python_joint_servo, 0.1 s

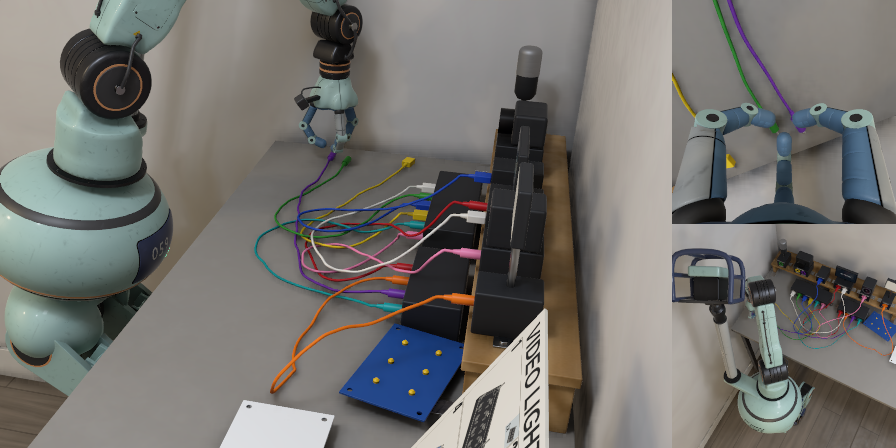R joints -46 22 117 -14 35 -63, 278 307 35, 0 -1 -100, -49 87 0, 22, tips 0 -19 133, 16 10 133, -17 10 133. Torso joints 180. Base. Camera 602 -1222 652, -18 88 -45, 98 22 3
arm.servo_j([-0.795, 0.382, 2.034, -0.240, 0.612, -1.099])
arm.gripper.move(0.022)
arm.move_thumb(0.000, -0.019, 0.133)
arm.move_index(0.016, 0.010, 0.133)
arm.move_middle(-0.017, 0.010, 0.133)
torso.move(0.180)
base.move(0.000, 0.000, 0.000)

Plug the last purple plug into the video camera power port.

arm.servo_j([-0.785, 0.437, 2.047, -0.266, 0.543, -1.068])
arm.gripper.move(0.012)
arm.move_thumb(0.000, -0.014, 0.133)
arm.move_index(0.011, 0.007, 0.133)
arm.move_middle(-0.012, 0.007, 0.133)
